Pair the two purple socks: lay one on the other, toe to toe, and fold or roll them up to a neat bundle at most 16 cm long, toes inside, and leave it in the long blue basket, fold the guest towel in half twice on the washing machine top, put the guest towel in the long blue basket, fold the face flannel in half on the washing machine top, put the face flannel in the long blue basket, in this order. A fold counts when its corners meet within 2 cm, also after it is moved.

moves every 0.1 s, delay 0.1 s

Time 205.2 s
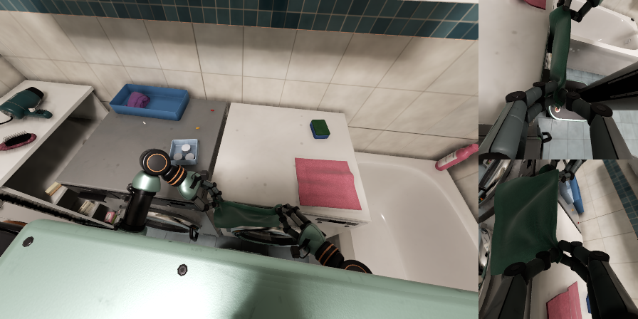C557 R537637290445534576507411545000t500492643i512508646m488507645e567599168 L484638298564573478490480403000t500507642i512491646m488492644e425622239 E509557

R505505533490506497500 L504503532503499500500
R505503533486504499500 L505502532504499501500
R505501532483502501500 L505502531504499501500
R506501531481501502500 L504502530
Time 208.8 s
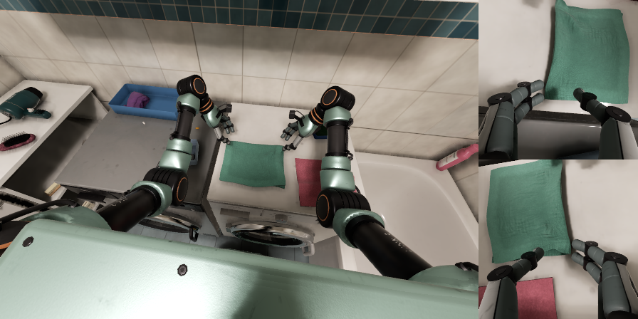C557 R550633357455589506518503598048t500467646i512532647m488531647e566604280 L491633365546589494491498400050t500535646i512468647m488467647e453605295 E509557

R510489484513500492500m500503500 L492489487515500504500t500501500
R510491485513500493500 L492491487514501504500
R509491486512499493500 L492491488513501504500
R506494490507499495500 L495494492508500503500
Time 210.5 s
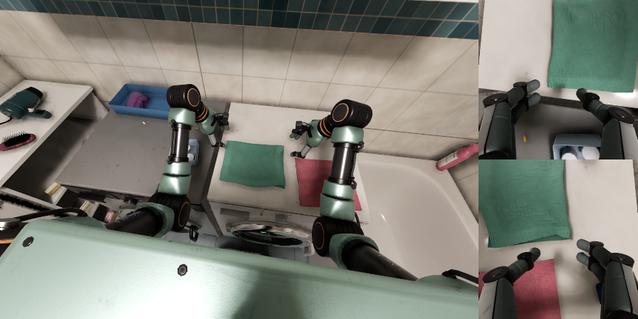C557 R553629348465590527515477596056t500463646i512536646m488536647e563616263 L487629361539590519489525404056t500537645i512464647m488464647e455615281 E509557

R465523469501496512500 L526520519509502496500
R472524475501496509500 L521521515508501497500
R480524483501497507500 L515522510506501498500
R490520491 L507519505
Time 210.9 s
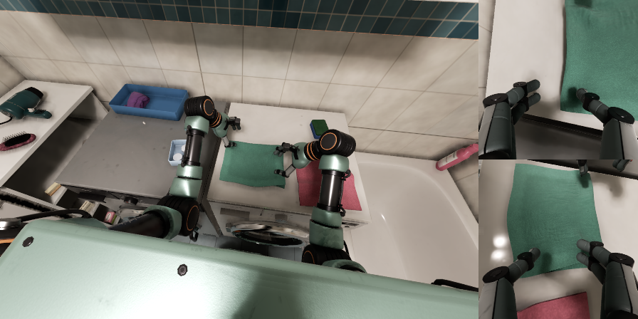C557 R539640336450582526513478597056t500463646i512536646m488536647e556622248 L498638369544585528488536408056t500537645i512464647m488464647e461615279 E509557

R497515499 L502515501
R506508513501501496500 L496509500500499502500
R514502526502502491500 L491503500499498504500
R517501535503502490500 L489503500498498505500
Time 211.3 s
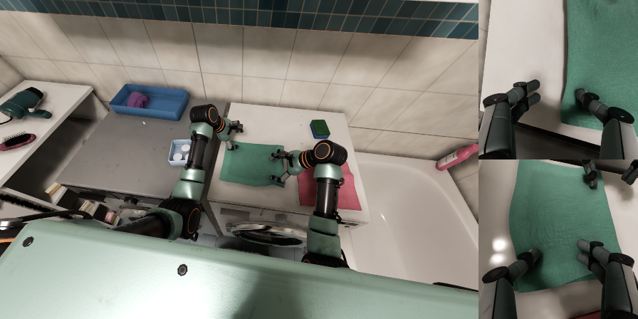C557 R537646336448581526513477596056t500463645i512536646m488536647e555622246 L500644371544585530487539409054t500536645i512464647m488464647e462615278 E509557

R516501537503502491500 L490503500498498504500
R514501539504502492500 L492502498498499504500t500503501
R512501538505502492500 L494502496497499504500t500504501
R510501539505503492500 L495502495497500501500t500505501
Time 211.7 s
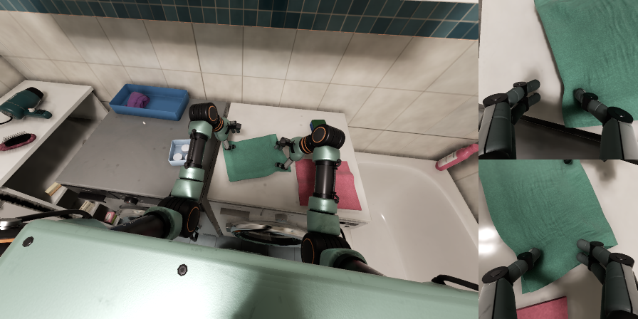C557 R543645351459586530513472595056t500463645i512536646m488536647e557618258 L496645371539588528488535407052t500534645i512464647m488464647e461615279 E509557

R507501539505503492500 L497502494497501498500t500506501
R504501540505502492500 L499502494497502496500t500507501
R503501539505502493500 L502502494497502496500
R501501539505502494500t500499501 L505502494496501496500t500508501
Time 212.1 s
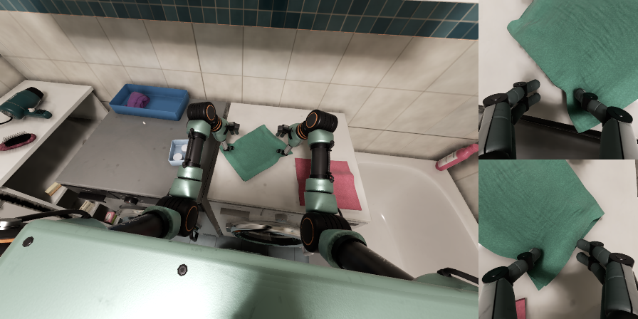C557 R546645368469588536512466593056t500464645i512536646m488536647e556612270 L495645369540588524487532406053t500534645i512464647m488464647e460615279 E509557

R499501540505503494500 L508503494496501496500
R496501540505503494500t500498501 L510503495496502496500t500507501
R494502538505502494500 L512503496497502496500
R492502536505502494500 L514503497497501496500t500506500
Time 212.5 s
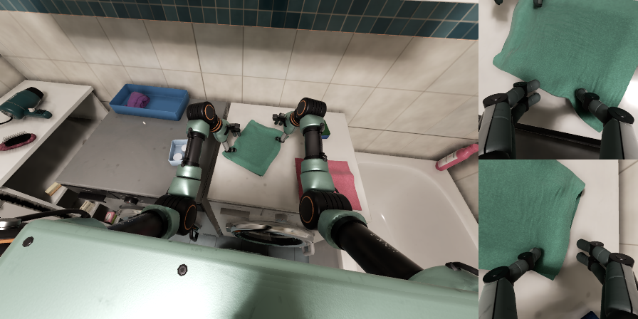C557 R546644385477588542512460591055t500464645i512536646m488536647e555603282 L498645367546587519487527405056t500537646i512464647m488464647e459615280 E509557

R491502532505503495500t500497500 L515503496497501496500
R493502512 L509503489
R496500491502500500500 L502500482499500499500
R499487485501499501500t500496501 L498487485t500499500i500503500m500503500
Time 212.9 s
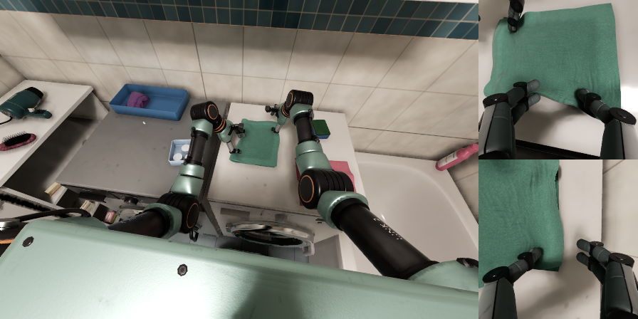C557 R543644396484587547512455588055t500465645i512536646m488536647e553594289 L503646365550585515487524404057t500539645i512464647m488464647e461614280 E509557

R503473486499500501500t500493501i500501500 L496473494500500501500t500497500i500504499m500504499
R510469479495500502500t500496501 L491468505499499504500i500503500m500503500
R517476468490499503500t500500499 L484473513498499507500t500498500i500499500m500499500
R522482459487499504500t500502500 L480478518498499508500t500501500i500496500m500496500
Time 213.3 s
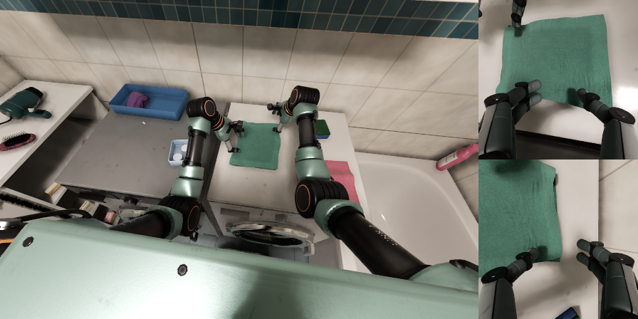C557 R544635389482588544512457590059t500460646i512537646m488536647e553599285 L501637362548587514487523403053t500537645i512467646m488467646e462614280 E509557

R524486455485499505500 L478482519497498509500i500496500m500496500
R524488454485499505500t500501500 L478484518497498509500
R523488456486499505500 L478485518498499509500
R515492472490500503500 L487491510499499506500
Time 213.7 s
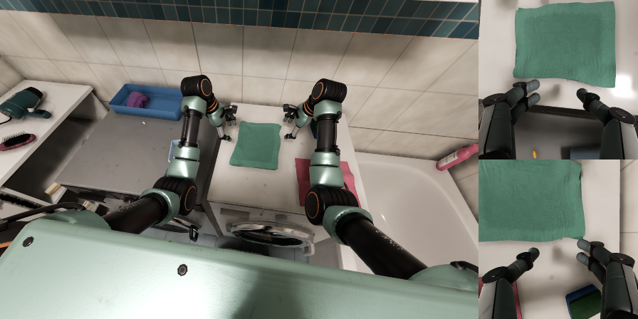C557 R553629370475593526513476596058t500462646i512537646m488536647e560603281 L491629370536592511487517402057t500537645i512464646m488464646e459607291 E509557

R506496488 L494496503
hold
hold
R500499499
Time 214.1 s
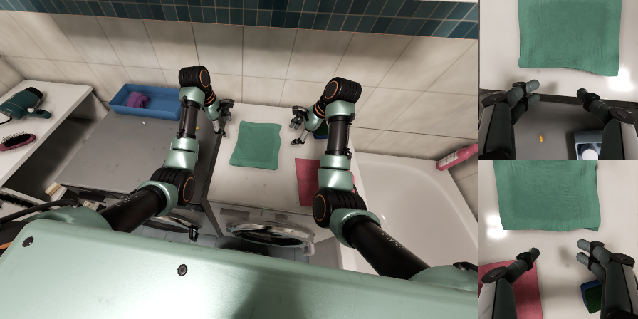C557 R557627363473594518514485598057t500462646i512537646m488536647e564604280 L488627373531594510487515402057t500538645i512463646m488463646e458604295 E509557

hold
R501500500 L501499499
L501500500
hold
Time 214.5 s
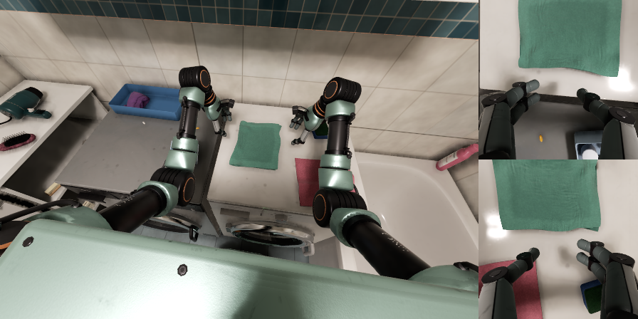C557 R557628364473595518514485598057t500462646i512537646m488536647e564604280 L488627373531594510487515402057t500538645i512463646m488463646e458604295 E509557

R500499499 L500499499
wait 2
R486511501498500501500 L514512496498501500500
R472524504496501502500 L528524494495502499500
R466530505495501502500 L534530493494502499500
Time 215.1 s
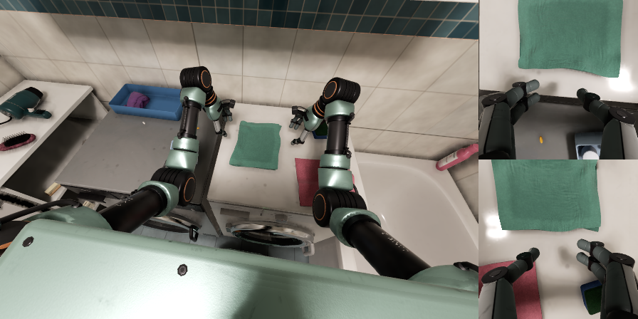C557 R555629364472595517514486598058t500462646i512537646m488536647e563604280 L490629373532594509486514402057t500538645i512463646m488463646e459604295 E509557

R467529505495501502500 L533529494495501499500
R474526503497501502500 L526526495496501500500
R484522501498501501500 L516522496
R492518500 L507517497499500500500
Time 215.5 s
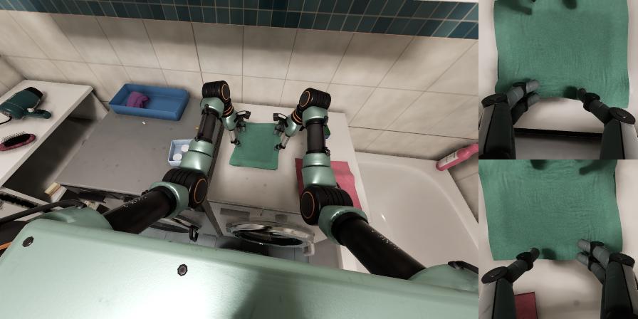C557 R542642366470595511515494599058t500462646i512537646m488536647e555602281 L503642370533595501484506401057t500538645i512463646m488463646e467602293 E509557

R497512500 L502513498
R500507499m500501500 L499507499
R500505498
hold
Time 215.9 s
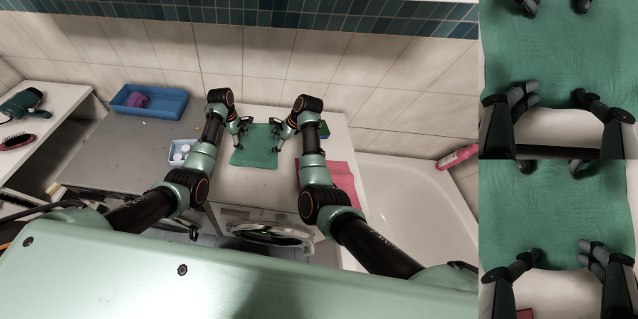C557 R540647367469595510516494599058t500462645i512537646m488536646e555602282 L506647371533594500484506401057t500537645i512463646m488463646e468603294 E509557

Lt500502501m500500501
Rt500504500i500496500m500496500 Lt500496501i500504501m500504501
Rt500512500i500488500m500488500 L500503499500500500500t500488501i500512501m500512501
R500505499500500501500 Lt500488500i500512500
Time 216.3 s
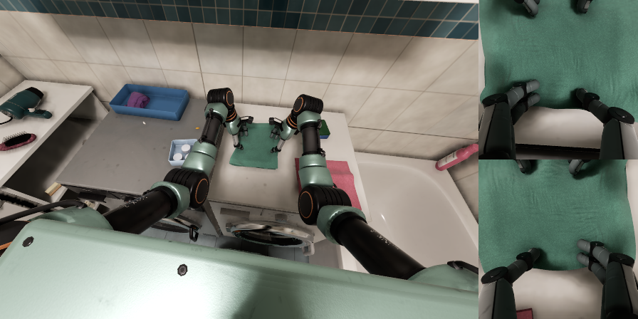C557 R540647367469595510516494599056t500463645i512535646m488536646e555602282 L506647371533594500484506401054t500536646i512465647m488464647e468603294 E509557

Rt500512500i500488500m500488500 Lt500488500i500513500m500512500
R501505497500500500500t500512500i500488500m500489500 L499504499500500500500t500487500i500513500m500513500
Rt500512500i500489500m500489500 Lt500492500i500507500m500513500
R500505498500500500500t500505500i500495500m500501500 L499503498500500500500t500494500i500506500m500501500
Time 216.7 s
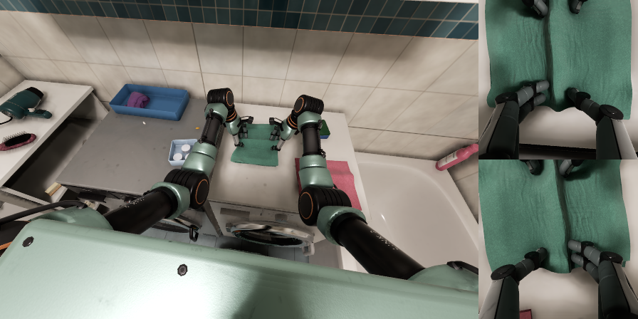C557 R540647367469594512516493598031t500476646i512521647m488527646e555602282 L506647371533594502484507402028t500522646i512480647m488474647e468603294 E509557

R500505498500500500500t500501500m500499500 L499504498500500500500t500493498i500506498m500506498
R500505498500500500500t500512496i500491497m500491498 L499504498500500500500t500482493i500514495m500514495
R501505498501500499500t500522491i500482493m500482495 L499503498500500500500t500474487i500521491m500523492
Rt500529486i500477490m500476492 L499503498501500500500t500474486i500520491m500523492
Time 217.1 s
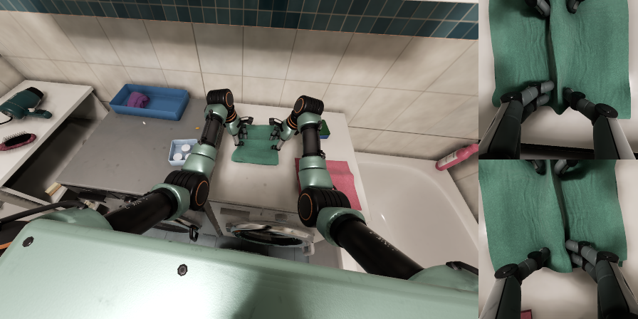C557 R540647367469594513516492598023t500481645i512518646m488525646e554603281 L506647371533594503484509402010t500512644i512488645m488481645e468603293 E509557

R501504497501500500500i500479491m500479493 L499503499501500500500t500480489i500516493m500517494
R501502497501500500500t500519490i500483493m500484495 L499502498501500500500t500484492i500514495m500513496
Lt500486494i500512496m500511497
L498502498500500500500t500487494i500511496m500510497
